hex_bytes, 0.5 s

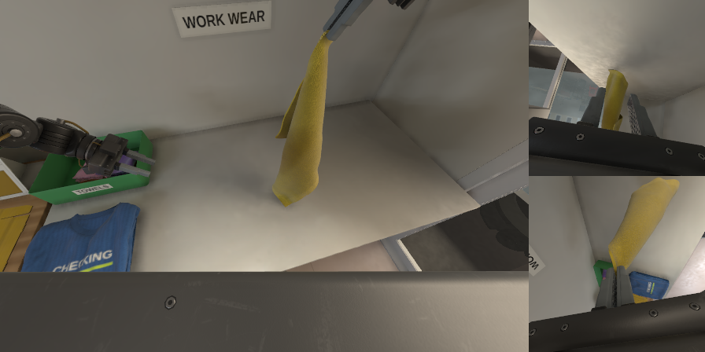R 115 105 366, -43 87 25, 40 44 -81, 3. L -361 437 328, 79 61 0, 0 0 100, 34. Base. Head 0 56. Camera 669, 0 83 56, 100 0 0

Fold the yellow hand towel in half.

800800800800800800F30800800800800800800B02800800800800800
